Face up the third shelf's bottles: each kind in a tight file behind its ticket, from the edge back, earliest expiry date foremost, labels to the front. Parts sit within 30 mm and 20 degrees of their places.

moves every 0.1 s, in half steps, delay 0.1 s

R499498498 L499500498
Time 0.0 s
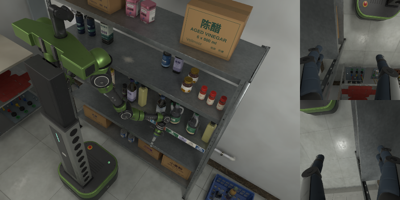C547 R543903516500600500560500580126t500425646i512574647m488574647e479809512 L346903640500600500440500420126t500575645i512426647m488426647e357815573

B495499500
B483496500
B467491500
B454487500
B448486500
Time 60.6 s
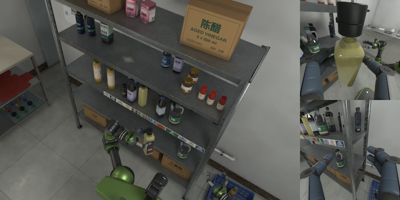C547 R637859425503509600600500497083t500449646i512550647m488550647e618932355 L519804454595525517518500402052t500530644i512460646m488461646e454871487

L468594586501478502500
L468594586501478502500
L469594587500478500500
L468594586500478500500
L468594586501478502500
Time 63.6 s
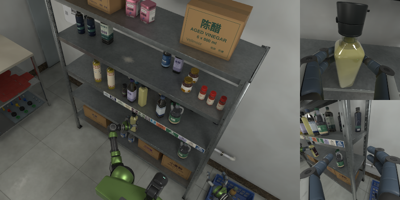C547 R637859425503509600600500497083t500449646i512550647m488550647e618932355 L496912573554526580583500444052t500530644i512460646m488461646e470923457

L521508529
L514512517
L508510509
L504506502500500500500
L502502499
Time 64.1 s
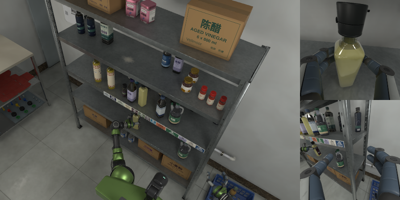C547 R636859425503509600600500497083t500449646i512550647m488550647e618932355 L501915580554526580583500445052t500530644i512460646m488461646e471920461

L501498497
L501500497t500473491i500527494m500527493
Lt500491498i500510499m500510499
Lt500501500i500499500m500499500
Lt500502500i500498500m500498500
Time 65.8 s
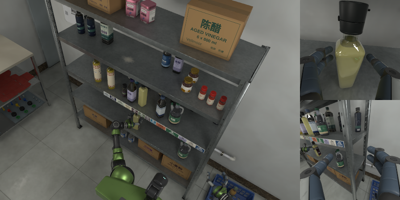C547 R637859425503509600600500497083t500449646i512550647m488550647e618932355 L501916580554526580583500445082t500550645i512451647m488451646e471920461

hold
L501498497
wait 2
L495498489
L488498479
L476498463
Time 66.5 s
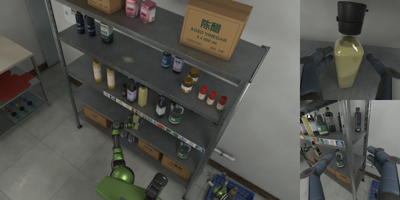C547 R637859425503509600600500497083t500449646i512550647m488550647e618932355 L501916579554526580583500445082t500550645i512451647m488451646e472920461

L465496447
L453496428
L450494413
L462484406502504499500
L483470401502508499500
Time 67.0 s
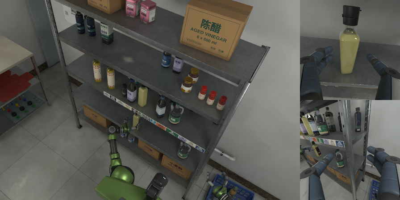C547 R637859425503509600600500497083t500449646i512550647m488550647e618932355 L492915564554526580583500445082t500550645i512451647m488451646e469929450

L514452402503514498500
L540438404505518497500
L557428405507522496500
L565424407506522494500
L568424407504524495500
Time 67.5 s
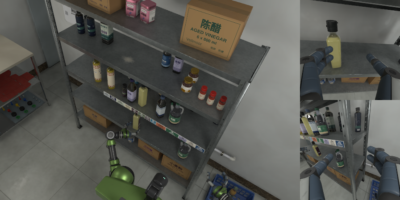C547 R637859425503509600600500497083t500449646i512550647m488550647e618932355 L498904545562522575577500436082t500550645i512451647m488451646e470933442

L568424407504524495500
L566424408506524494500
L566422408506522494500
L566424408506522494500
L566424408504522495500
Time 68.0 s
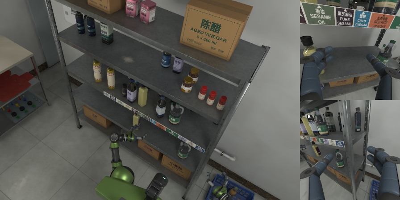C547 R637859425503509600600500497083t500449646i512550647m488550647e618932355 L513888525574518565566500425082t500550645i512451647m488451647e473935439

L566424408504524495500
L566424408506524494500
L566424408504524492500
L566424408504522492500
L565426409503522493500
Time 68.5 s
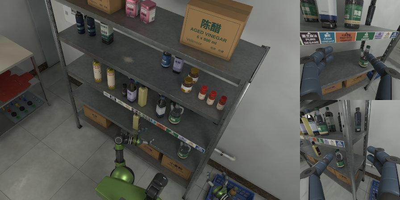C547 R637859425503509600600500497083t500449646i512550647m488550647e618932355 L529871504585512551551500414082t500550645i512451647m488451646e478934441

L559430415504520495500
L547446433502518496500
L533460452502512496500
L518478473
hold
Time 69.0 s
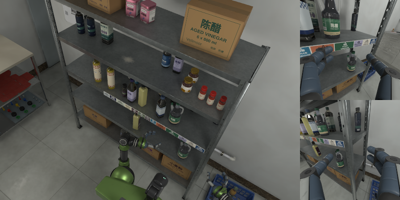C547 R637859425503509600600500497083t500449646i512550647m488550647e618932355 L539860490591509542542500409082t500550645i512451647m488451647e482932446

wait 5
L497500499
hold
hold
hold
hold
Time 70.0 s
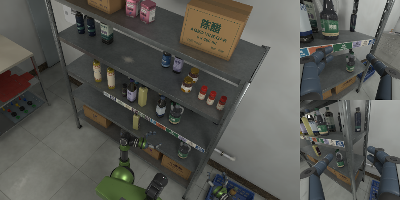C547 R637859425503509600600500497083t500449646i512550647m488550647e618932355 L539859490591509541541500409082t500550645i512451647m488451646e482932446

B500502500
B500506500
B500511500
B500515500
B500519500
B500523500
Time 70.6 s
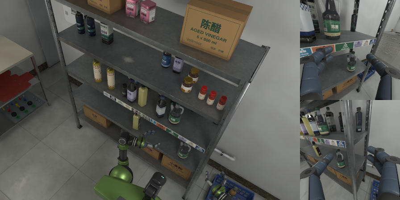C547 R634859427503509600600500497083t500449646i512550647m488550647e615932357 L536859492591509541541500409082t500550645i512451647m488451647e478932448

B500527500
B500531500
B501535500
B501539500
B500543500
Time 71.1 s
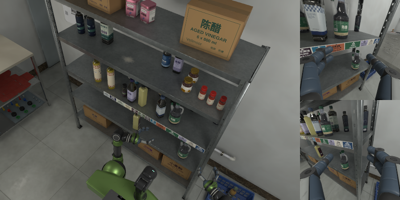C547 R622859435503509600600500497083t500449646i512550647m488550647e603932365 L524859500591509541541500409082t500550645i512451647m488451646e467932456

B500547501
B500550501
B500553500
B500556500
B501560500
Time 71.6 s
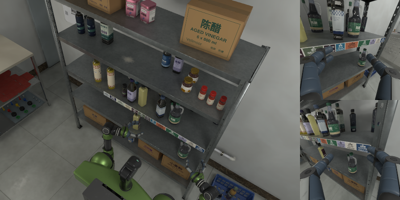C547 R599859450502509600600500498083t500449646i512550647m488550647e578932382 L501859515591509541541500409082t500550645i512451647m488451647e441932472

B501563500
L497500499 B501566500
B500568500
B500570501
B500571500
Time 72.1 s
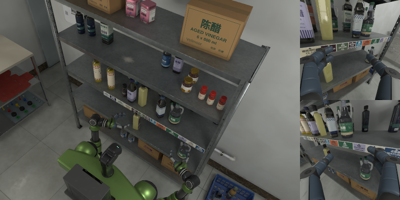C547 R575859467502509600600500498083t500449646i512550647m488550647e556932397 L477860532591509541542500409082t500550645i512451647m488451647e419932487

B501573500
B501576500
B501578501
B500578501
B500579500
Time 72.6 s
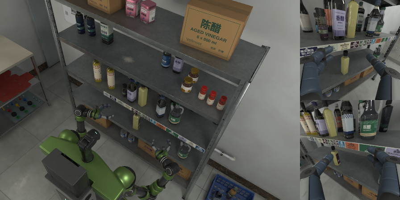C547 R543859488502509600600500498083t500449646i512550647m488550647e525932418 L445860553591509541542500409082t500550645i512451647m488451647e388932508

B500580500
B501581500
B501580501
B501581500
B500580500
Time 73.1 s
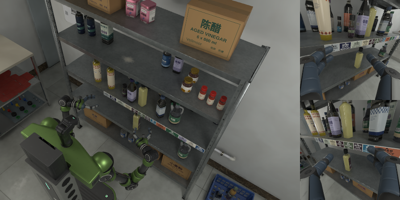C547 R508859511502509600600500498083t500449646i512550647m488550647e491932441 L410860576591509542542500409082t500550645i512451647m488451647e353932531

B500580500
B500579501
B501579500
B501578500
B501576500
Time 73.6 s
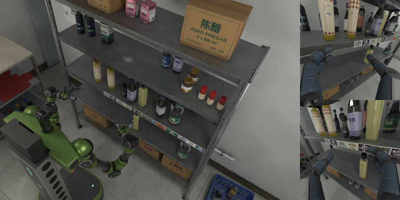C547 R474859533502509600600500498083t500449646i512550647m488550647e456932464 L376859598590509542542500409082t500550645i512451647m488451646e319932553

B500574501
B500573501
B500571500
B501569500
B501566500
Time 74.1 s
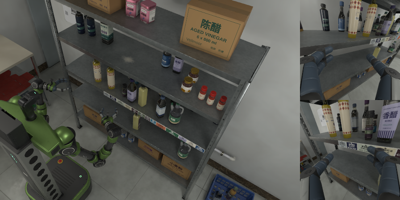C547 R442859554502509600600500498083t500449646i512550647m488550647e425932485 L344859619590509542542500409082t500550645i512451647m488451646e287932574

B501563500
B500560500
B500558500
B500555501
B500551500
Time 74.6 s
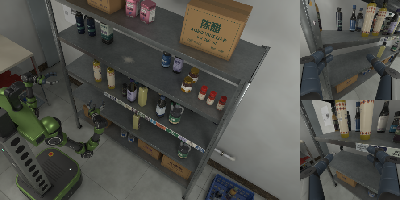C547 R416859572502509600600500498083t500449646i512550647m488550647e398932502 L318860637590509542542500409082t500550645i512451647m488451647e260932592

B500547500
B501544500
B501541501
B500537500
B500532500
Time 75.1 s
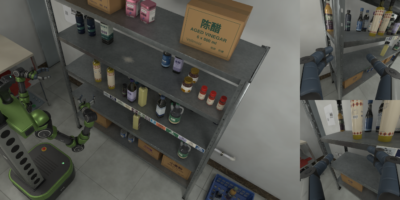C547 R394859587502509600600500498083t500449646i512550647m488550647e375932518 L296860651590509542542500409082t500550645i512451647m488451646e237932607

B500528500
B500524500
B500521500
B500516500
B500512500
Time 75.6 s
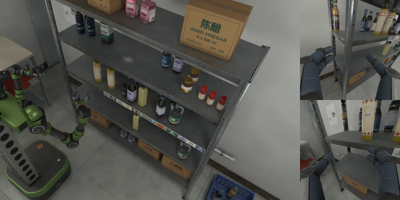C547 R384859593502509600600500498083t500449646i512550647m488550647e366932523 L285860658590509542542500409082t500550645i512451647m488451646e229932613

B500507500
hold
hold
hold
R509490496500502500500t500502500i500499500m500499500
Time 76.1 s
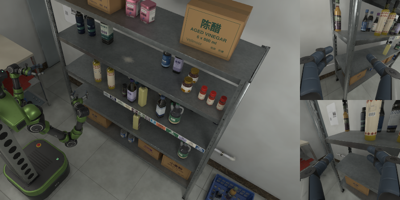C547 R381859595502509600600500498083t500449646i512550647m488550647e363932525 L283860660590509542542500409082t500550645i512451647m488451647e226932615

R522480498t500513500i500491500m500491500
R546462494497506499500t500504500i500497500m500497500
R567446493496508500500t500516498i500487499m500487499
R584432491493512500500t500494499i500503499m500503499
R594426491493514500500
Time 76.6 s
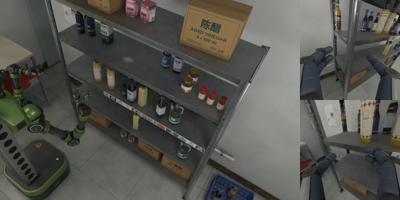C547 R388854595504510599600500496069t500458646i512544647m488544647e371927526 L283860660590509542542500409082t500550645i512451647m488451647e226932615

R597422492493514500500i500507500m500507500
R599422491494514502500
R599420491494514502500
R599420491494514502500
R597420492493514500500
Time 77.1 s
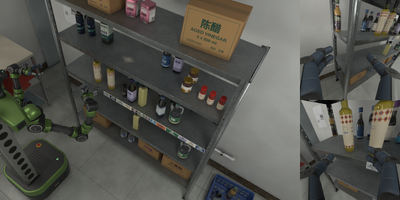C547 R411837593514516598599500485079t500451645i512548647m488548647e393906527 L283860660590509542542500409082t500550645i512451647m488451647e226932615

R594424494494514499500
R588432503496512500500
R576446515496510500500
R556464523
R535480525
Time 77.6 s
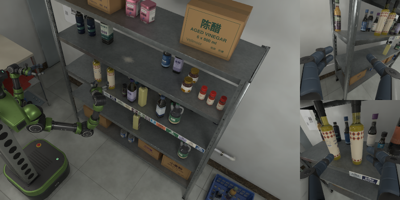C547 R429824593521520596598500478079t500451645i512548647m488548647e402892528 L283859660590509542542500409082t500550645i512451647m488451646e226932615

R515490516
R505494508
hold
R497498499500502500500
hold
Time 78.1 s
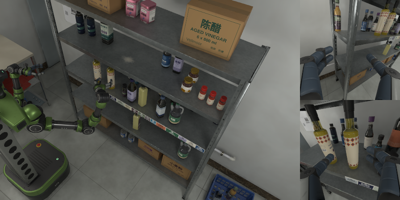C547 R434821596523521595597500477079t500451645i512548647m488548647e404887530 L283860660590509542542500409082t500550645i512451647m488451647e226932615

hold
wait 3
R496498500
hold
hold
hold
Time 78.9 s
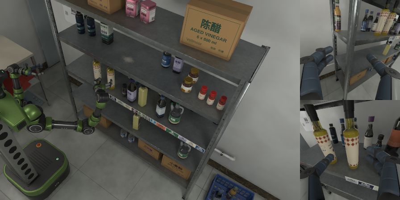C547 R434821597523521595597500476079t500451645i512548647m488548647e403888530 L283859660590509542542500409082t500550645i512451647m488451646e226932615

hold
R500498504
R504498514
R511498531502502499500
R518498546502504499500
R520498556
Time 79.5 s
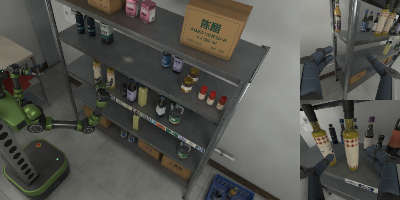C547 R435821600524521595597500476079t500451645i512548647m488548647e403887531 L283859660590509542542500409082t500550645i512451647m488451647e226932615

R521498558500504500500
R516498554
R514496548
R511498543
R510498541
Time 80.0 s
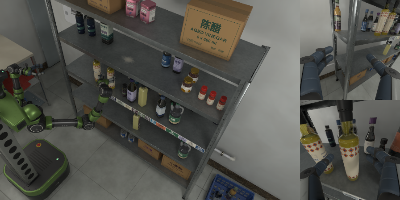C547 R439821612526521594597500474079t500451645i512548647m488548647e402884538 L283860660590509542542500409082t500550645i512451647m488451647e226932615

R508498538
R506498534
R505498526
R504498517
R501498509
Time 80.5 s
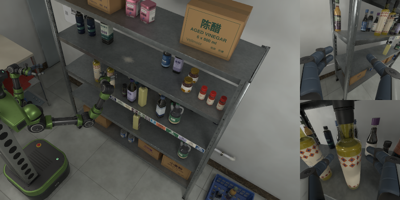C547 R441821619526521594596500474079t500451645i512548647m488548647e401882543 L283860660590509542542500409082t500550645i512451647m488451646e226932615

hold
hold
Rt500505500i500496500m500496500
Rt500506500i500495500m500495500
Ri500495500m500495500
Rt500506500i500495500m500495500
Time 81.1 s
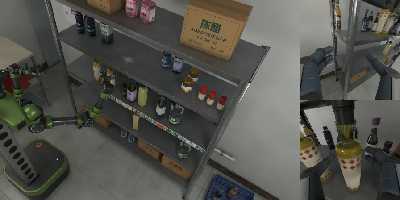C547 R442821620526521594596500474071t500456645i512544647m488544647e401882544 L283860660590509542542500409082t500550645i512451647m488451646e226932615

Rt500506500i500495500m500495500
Ri500495500m500495500
Rt500505500i500495500m500495500
Rt500505500i500495500m500495500
Rt500500501i500495500m500495500
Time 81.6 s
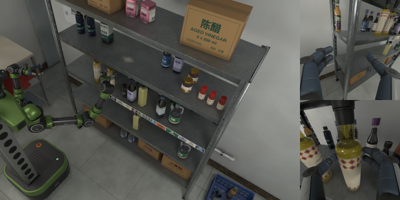C547 R442821620526521594596500474059t500462645i512538647m488538647e401882544 L283860660590509542542500409082t500550645i512451647m488451647e226932615

Rt500499500i500495500m500495500
Ri500501500m500495500
Rt500508498i500495499m500495499
Rt500525494i500484497m500485497
Rt500538486i500472492m500474492
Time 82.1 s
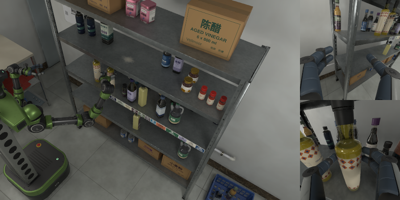C547 R442821620526521594596500474055t500462645i512535646m488534647e401882544 L283860660590509542542500409082t500550645i512451647m488451646e226932615

R499496498t500540484i500469490m500469490
R499494498t500540484i500467489m500467489
R499490498
R499488498t500538485
R496484498
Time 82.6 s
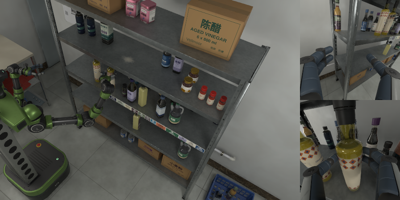C547 R442821620526521594596500474052t500466644i512535646m488534646e401881544 L283860660590509542542500409082t500550645i512451647m488451647e226932615

hold
hold
hold
hold
hold
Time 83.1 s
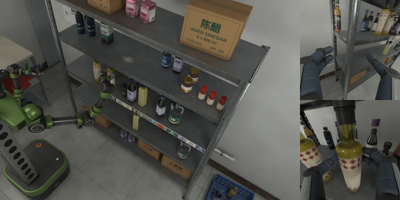C547 R442820620526521594596500474052t500466644i512535646m488534646e402880544 L283859660590509542542500409082t500550645i512451647m488451647e226932615

R495494489
R490494478
R486494457
R479490438502500499500
R469490420
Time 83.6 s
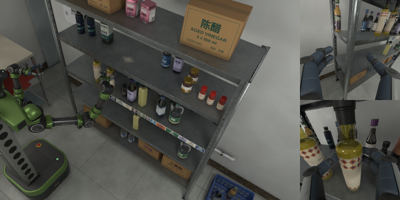C547 R440820615526521594596500473052t500466644i512535646m488534646e402882541 L283860660590509542542500409082t500550645i512451647m488451647e226932615

R461492406
R447492401
R434488402500496500500
R418476417500492500500
R403462439500488500500
